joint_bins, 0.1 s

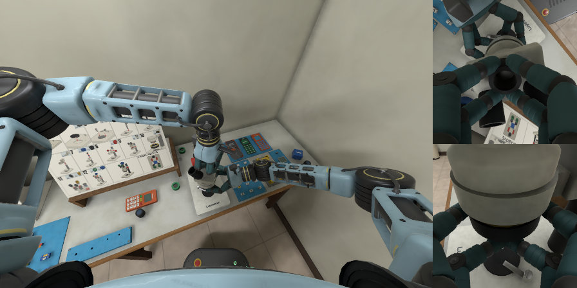R joints 59 40 -102 89 -10 37 145, 393 27 905, -10 96 -25, 99 12 5, 62, tips 18 -39 130, 19 39 131, -19 6 124, -19 -5 123. L joints 106 23 -101 112 -80 81 -120, 382 20 1053, 2 1 -100, -90 44 -2, 4, tips 21 8 129, 19 -12 130, -19 -7 129, -19 9 129. Torso joints 765. Base. Head 0 50. Camera 133 0 1461, 64 0 -77, 0 -100 0

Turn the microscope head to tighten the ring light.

128 128 128 127 128 128 128 109 128 128 128 128 128 128 128 128 128 128 128 128 126 130 129 130 127 129 92 0 128 128 128 128 128 128 128 128 128 128 128 128 128 128 128 128 128 128
